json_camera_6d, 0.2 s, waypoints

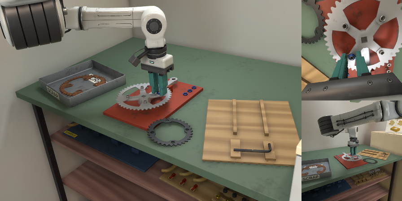R 28 -34 1114, 8 87 48, -78 -24 58, 24. Base. Camera 575, -9 -87 -48
{"arm": {"position": [0.028, -0.034, 1.114], "rotation": [-0.620, 0.424, -0.661, -0.780, -0.242, 0.577], "gripper": 0.024}, "base": [0.000, 0.000, 0.000]}

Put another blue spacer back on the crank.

{"arm": {"position": [0.027, -0.045, 1.108], "rotation": [-0.620, 0.424, -0.661, -0.780, -0.242, 0.577], "gripper": 0.031}, "base": [0.000, 0.000, 0.000]}
